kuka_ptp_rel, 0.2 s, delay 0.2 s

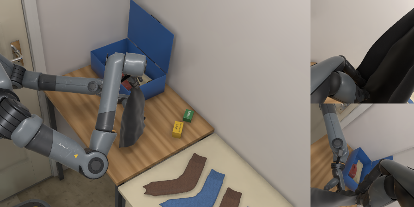R joints 36 36 -12 117 68 -92 -39, 570 -127 1164, 34 -4 -94, 10 99 0, 0, tips 15 37 124, 24 50 125, 6 51 126, -13 48 121. L joints 24 12 -36 83 66 -26 25, 594 -128 959, -11 -91 -41, -98 17 -13, 0, tips 16 -38 124, 24 -50 125, 6 -49 126, -13 -47 121. Torso joints 761. Base. Camera -67 -1134 2242, 42 57 -70, 84 -54 7

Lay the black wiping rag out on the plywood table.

R: PTP_REL {A1 -0.27, A2 0.13, A3 0.82, A4 0.33, A5 -0.77, A6 0.24, A7 2.13}
L: PTP_REL {A1 -0.82, A2 0.51, A3 0.39, A4 2.42, A5 -6.30, A6 -1.76, A7 4.24}
